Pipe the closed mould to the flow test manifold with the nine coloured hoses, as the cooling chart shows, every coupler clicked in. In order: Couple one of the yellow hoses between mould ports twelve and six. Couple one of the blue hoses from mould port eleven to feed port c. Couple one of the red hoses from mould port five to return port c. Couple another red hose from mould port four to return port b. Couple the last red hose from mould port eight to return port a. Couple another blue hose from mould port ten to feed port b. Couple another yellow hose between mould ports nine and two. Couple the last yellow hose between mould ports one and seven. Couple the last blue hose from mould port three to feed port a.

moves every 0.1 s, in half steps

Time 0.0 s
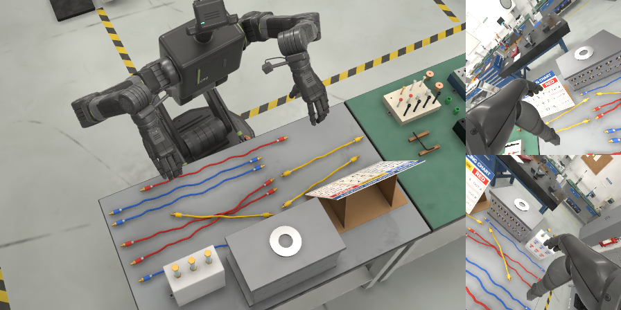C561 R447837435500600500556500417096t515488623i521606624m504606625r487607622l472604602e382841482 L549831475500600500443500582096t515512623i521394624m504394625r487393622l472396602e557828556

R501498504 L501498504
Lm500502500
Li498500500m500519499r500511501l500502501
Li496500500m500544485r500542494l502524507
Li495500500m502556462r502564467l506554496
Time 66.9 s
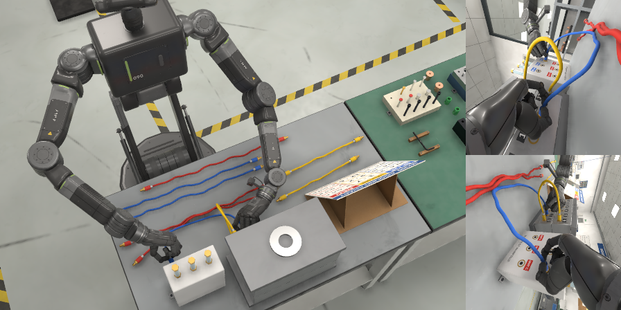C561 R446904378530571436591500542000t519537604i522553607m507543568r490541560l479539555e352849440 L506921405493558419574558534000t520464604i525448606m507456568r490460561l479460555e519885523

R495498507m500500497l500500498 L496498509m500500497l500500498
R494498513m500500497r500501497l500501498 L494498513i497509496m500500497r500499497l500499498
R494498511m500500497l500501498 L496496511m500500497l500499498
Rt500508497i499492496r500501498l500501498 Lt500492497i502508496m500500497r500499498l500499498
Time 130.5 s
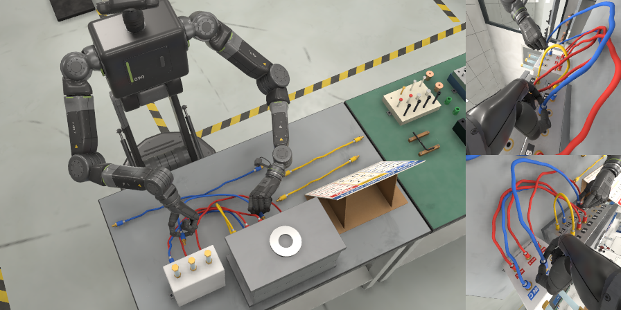C561 R455900394492560421583548529004t518533606i518559608m507545563r490543556l478542551e373882452 L518917420500561421572555543003t517467607i518442608m507455563r490457556l478458551e531884544

R496530470503478507500 L477536484491520504500t501493496i502508496m500499499
R490526479503486504500t501513494i503487492 L479528488494512501500t501493497
R490516490t500508496i502491495 L486514492
Rt500505498i501493496 L491504498500502500500
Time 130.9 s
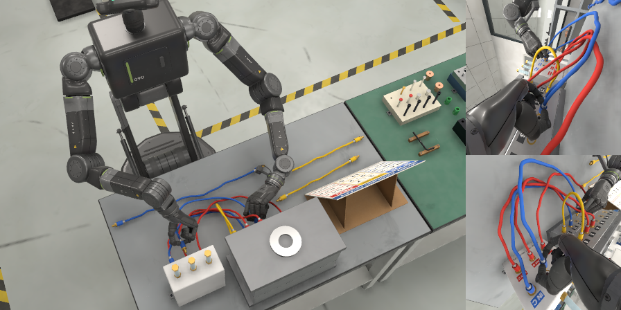C561 R454904390497561421579550536004t518533606i521559608m507545563r490543556l478542551e372881451 L514922418493558419574557535004t517467607i519442608m507454562r490457556l478458551e524889538

hold
Ri500493496
hold
L498498500500500498500
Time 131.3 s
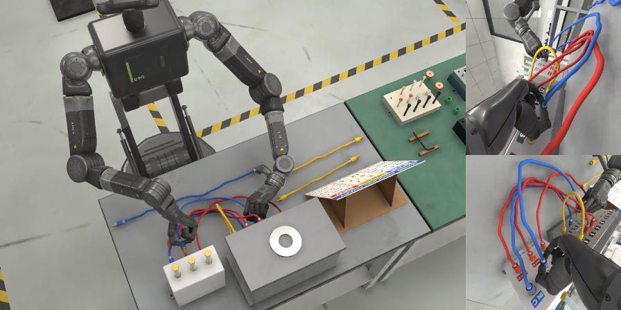C561 R454904390497561421579550536004t518533607i519559608m507545563r490543556l478542551e372881451 L514922418493558419574558535004t517467607i519442608m507454562r490457556l478458551e524889537

hold
R496498503
R494498503
hold
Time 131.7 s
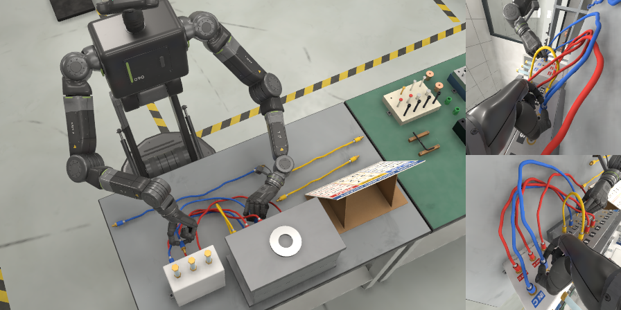C561 R454905390497561421579550536004t518533607i518559608m507545563r490543556l478542551e372881451 L514922418493558419574557535004t517467607i519442608m507454562r490457556l478458551e524889537

hold
hold
R504496489502498502500 L502496491502500502500
R510496480505498503500 L507494480505500503500
R514496477507498503500 L510492476507500503500
